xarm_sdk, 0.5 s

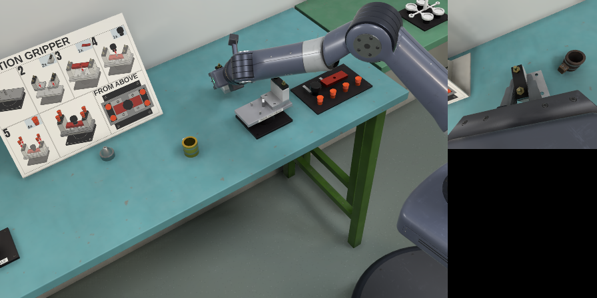R 756 208 73, 72 -18 -67, -24 -97 0, 22. Base. Camera -203 880 1030, 57 -38 -73, -63 -77 -9
arm.set_servo_cartesian([756.0, 208.5, 72.8, 179.8, -47.7, -13.5])
arm.set_gripper_position(169)
base.move(0.0, 0.0, 0.0)

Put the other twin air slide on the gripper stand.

arm.set_servo_cartesian([655.4, 251.5, 113.1, 179.2, -47.2, -9.3])
arm.set_gripper_position(2)
base.move(-0.1, -0.1, 0.0)
